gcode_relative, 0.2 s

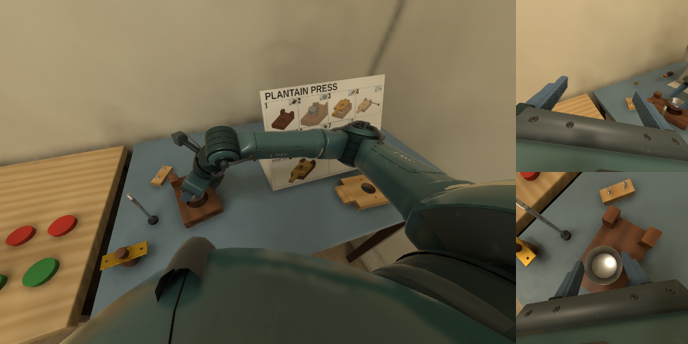R 431 59 84, 32 47 -82, 83 -56 0, 63. L 413 417 276, 88 -47 -7, -47 -83 -29, 110. Base. Head -18 48. Camera 104 -24 465, 64 -21 -74, -31 -95 0

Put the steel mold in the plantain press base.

T1 G91 G1 X0.0 Y-0.1 Z-3.7 A0.2 B-0.1 C0.0 S57.0
